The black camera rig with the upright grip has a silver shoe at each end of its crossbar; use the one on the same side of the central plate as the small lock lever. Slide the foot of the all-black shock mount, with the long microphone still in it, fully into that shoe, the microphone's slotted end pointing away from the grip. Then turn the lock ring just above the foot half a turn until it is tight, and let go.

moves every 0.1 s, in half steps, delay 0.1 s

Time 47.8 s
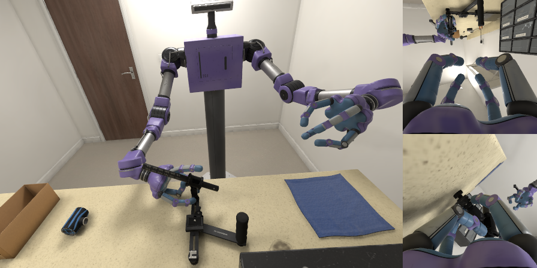C532 R480643366590534475533406491085t500534621i516500680m500639661r474500679 L577582368409524466542562433046t500533679i533500679m500467679r467500679

Ri492501497m500503498r507499496
R500500500i492501498r506499496
R500500500500506500500i491501497m500502499r504499496
R501500501500514500500i489500495
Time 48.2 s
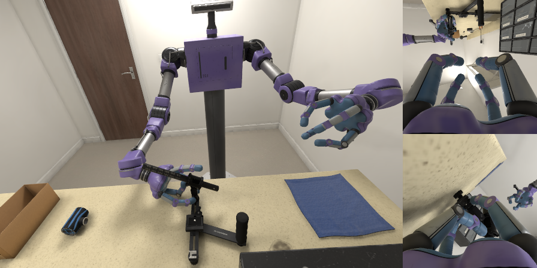C532 R480643366590534474533406491087t500534622i514500681m500641660r474499678 L577582368409524466542562433046t500533679i533500679m500467679r467500679

R503500503501524501500i485500491m500499500r502500498
R506500503501532501500i485500492m500499501r502501500
R507500504500534500500
R507500504499536499500
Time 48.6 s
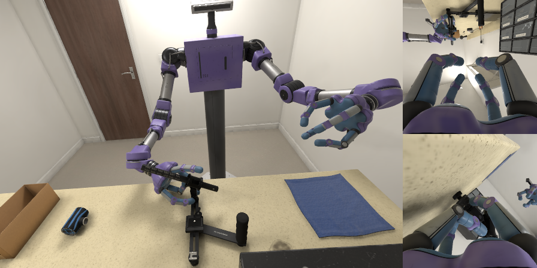C532 R481643366584536458532407484087t500534621i510500679m500640660r470500679 L577582368409524466542562433046t500533679i533500679m500467679r467500679

R506500503499536499500
R507500504499536499500
R509502502499536499500
R507502501499536499500
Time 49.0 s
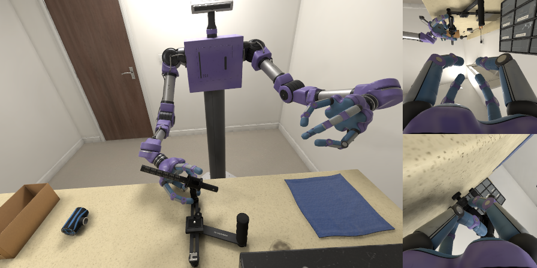C532 R482643366570535438526406477087t500534622i507500678m500641661r467501681 L577582368409524466542562433046t500533679i533500679m500467679r467500679

R507500501500536500500r510497496
R507500501499538501500r514495494
R507500501499538501500r515494494
R507502501500536500500r515493493
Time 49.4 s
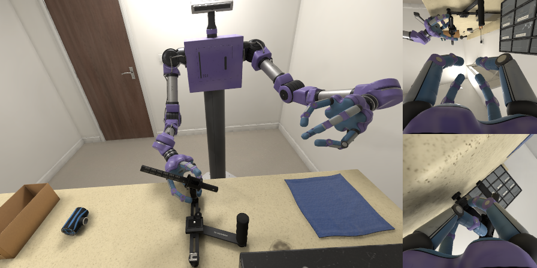C532 R483643366551535421519406471087t500534621i507499678m500641661r468501681 L577582368409524466542562433046t500533679i533500679m500467679r467500679

R507502501500536500500r515494493
R507502501500536500500r515495493
R507502501500534500500r515496493
R507500501500528500500r515498493
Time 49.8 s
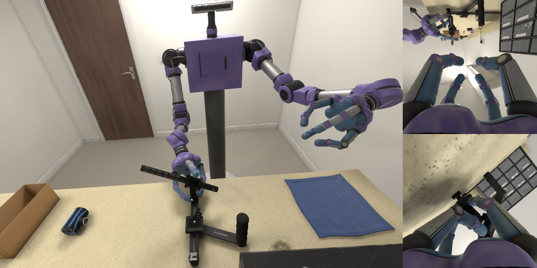C532 R483642366530534411511406467087t500534621i509499679m500641661r469498680 L577582368409524466542562433046t500533679i533500679m500467679r467500679

R504500501500518500500r515500494
hold
hold
hold
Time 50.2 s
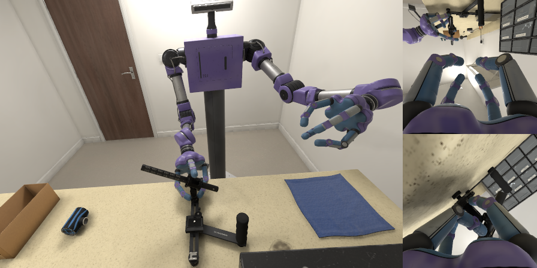C532 R483642366520534408507406467087t500534622i510499679m500641661r470498680 L577582368409524466542562433046t500533679i533500679m500467679r467500679

Ri494501496r498500500
Ri507500501r492500500
Rr493500499
Ri507500501r493500499
Rr498500500
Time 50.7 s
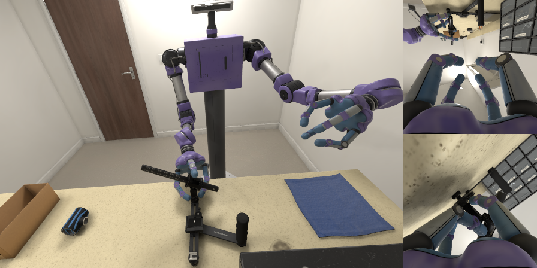C532 R483642366520534408507406467087t500534621i514499680m500641661r465499679 L577582368409524466542562433046t500533679i533500679m500467679r467500679

Ri501501499r500501500
hold
hold
hold
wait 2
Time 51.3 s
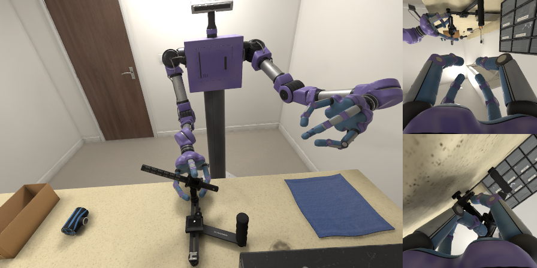C532 R483642366520534408507406466087t500534621i517500679m500641661r463500679 L577582368409524466542562433046t500533679i533500679m500467679r467500679

hold
hold
R499502499500492500500
R496502499500482500500
R493502499500472500500
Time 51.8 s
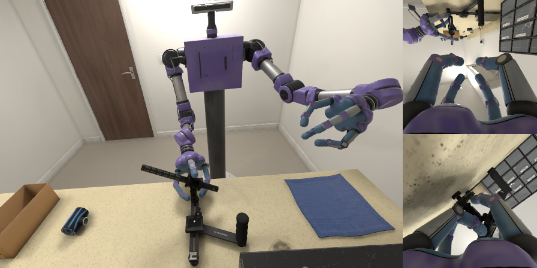C532 R483642366522534409508406467087t500534622i517500679m500641661r463500679 L577582368409524466542562433046t500533679i533500679m500467679r467500679

R494500500500466500500
R493498502500464500500
R492500500500462500500
R493500499501460499500
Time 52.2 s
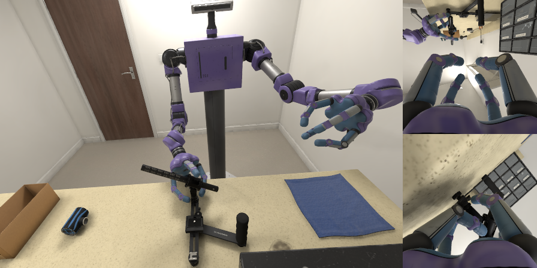C532 R483643366541535416516406469087t500534621i517500679m500641661r463500679 L577582368409524466542562433046t500533679i533500679m500467679r467500679

R491498498501460499500
R493498499500462500500
R493500499500462500500
R491500498501462499500
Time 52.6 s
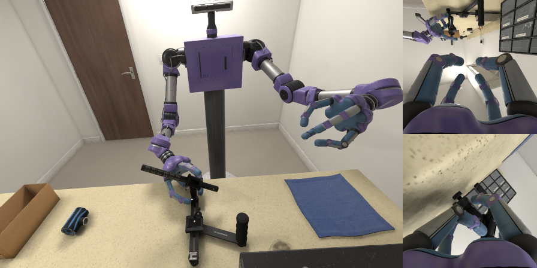C532 R482643366562535430523406474087t500534621i517500679m500640661r463500679 L577582368409524466542562433046t500533679i533500679m500467679r467500679

R491498498501462499500
R493498496500460500500
R494500495500460500500
R494500495500462500500
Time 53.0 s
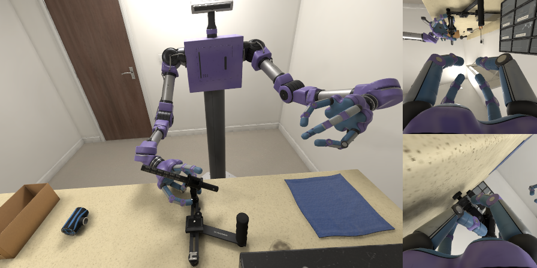C532 R481643366579535450529406481087t500534622i517500679m500640661r463500679 L577582368409524466542562433046t500533679i533500679m500467679r467500679

R494498495500464500500
R496498496500470500500
R497498497501476501500
R499498501501486501500
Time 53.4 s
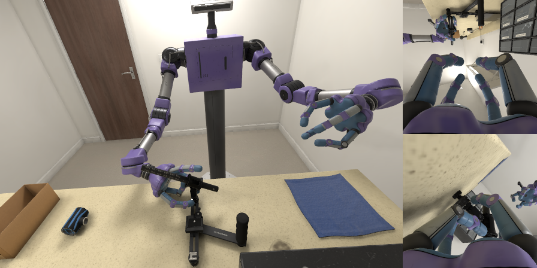C532 R480643366589534471532406490087t500534621i517500679m500640661r463500679 L577582368409524466542562433046t500533679i533500679m500467679r467500679

R500498500
hold
hold
Ri493500499r507500501
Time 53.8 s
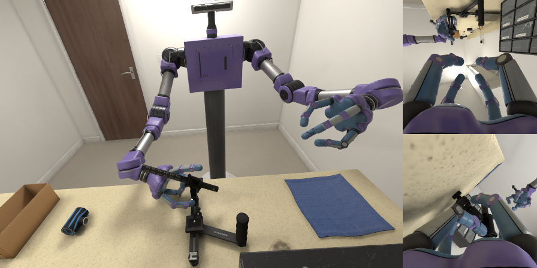C532 R480642366591534477533406492087t500534622i517500679m500640661r463500679 L577582368409524466542562433046t500533679i533500679m500467679r467500679

hold
Ri493500499r508500500
Ri495500499
Ri494500498r506501498
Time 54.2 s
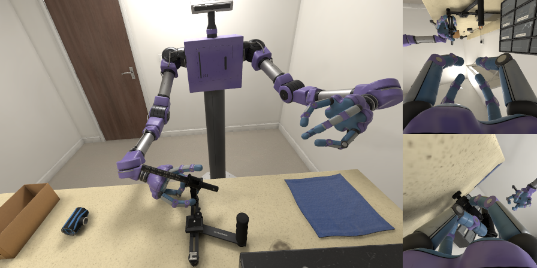C532 R480642366591534477533406492087t500534621i511500679m500640661r469500680 L577582368409524466542562433046t500533679i533500679m500467679r467500679

Ri491500496r508501497
Ri489500494r511501496
Ri487500492r514501494
Ri487500492r515501493
Ri486500491
hold
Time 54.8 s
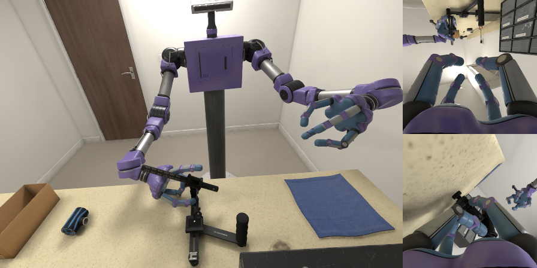C532 R480642366591535477533406492087t500534621i509500679m500640661r470500680 L577582368409524466542562433046t500533679i533500679m500467679r467500679

hold
R500500500500508500500
R501502501500518500500
R504502504500528500500
R506502505500534500500
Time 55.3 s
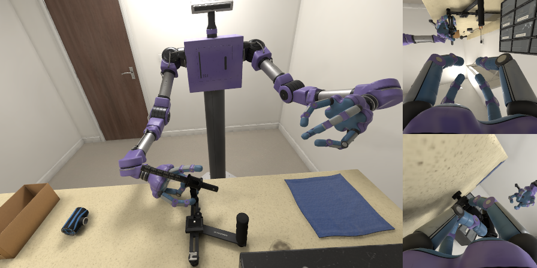C532 R480643366589535471533406489087t500534622i509500678m500640661r471501680 L577582368409524466542562433046t500533679i533500679m500467679r467500679

R506502505500536500500
R507500504499538499500
R507500504499538499500
R507500504499536499500
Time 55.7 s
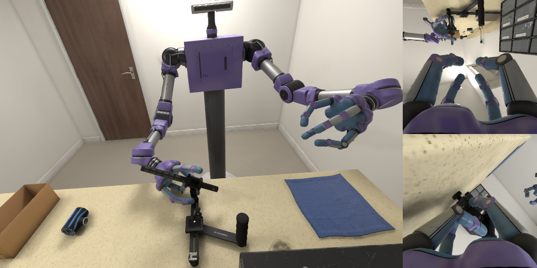C532 R481643366579535449530406481087t500534621i509500678m500640661r470501680 L577582368409524466542562433046t500533679i533500679m500467679r467500679

R509502502499536499500
R509502502500538500500
R509502502500538500500
R507502501500538500500i498500500r504498499
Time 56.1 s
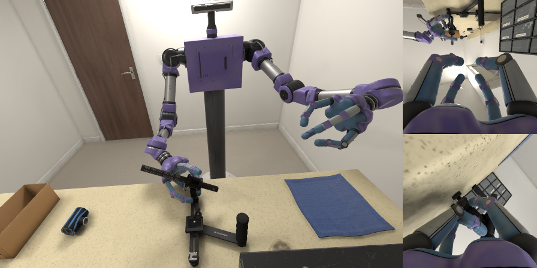C532 R482643366562535430523406474087t500534621i509500678m500640661r470502680 L577582368409524466542562433046t500533679i533500679m500467679r467500679

R507502501499538501500i497500499r507497498
R508502500499538501500i496500498r509496496
R508502500500536500500i493499496r512496495
R508502500500536500500i491500494r514496494
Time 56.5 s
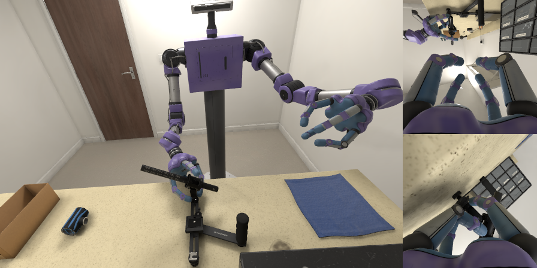C532 R483642366541534416515406469087t500534622i510500679m500640661r470500680 L577582368409524466542562433046t500533679i533500679m500467679r467500679

R507502498500532500500i489500493r515498493
R506502500500524500500
R503502500501514501500
hold
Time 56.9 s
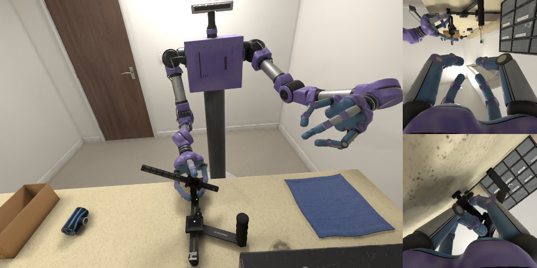C532 R483642365522534408507406467087t500534621i511499679m500640661r471498680 L577582368409524466542562433046t500533679i533500679m500467679r467500679

R501502501
hold
Ri507500501r492500500
Rr493500499
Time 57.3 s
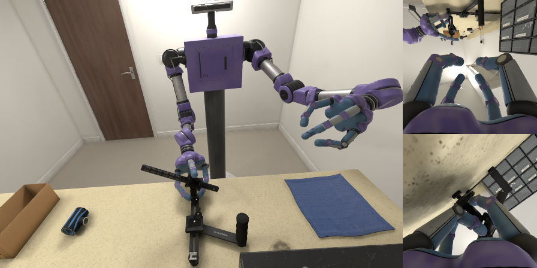C532 R483642365520534408507406467087t500534622i511499679m500640661r471498679 L577582368409524466542562433046t500533679i533500679m500467679r467500679

Ri507500501r493500499
Ri505500500r493500500
Ri501500500r497501501
Ri500501500
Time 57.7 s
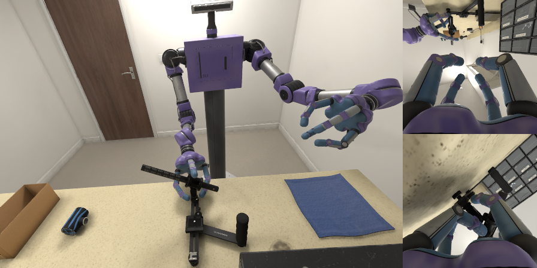C532 R483642366520534408507406466087t500534621i518499679m500640661r463498678 L577582368409524466542562433046t500533679i533500679m500467679r467500679

Ri499501500r501501500
hold
hold
Rr500501500
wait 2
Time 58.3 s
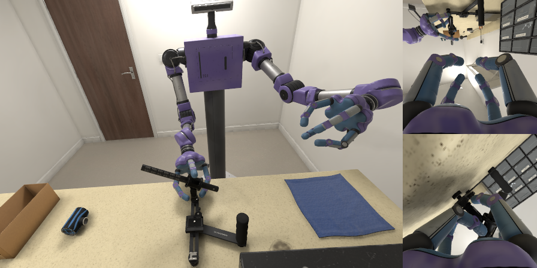C532 R483642366520534408507406466087t500534621i517500679m500640661r463500679 L577582368409524466542562433046t500533679i533500679m500467679r467500679

hold
R499500499500492500500
R497500500500482500500
R494502500500472500500
R494502500500466500500
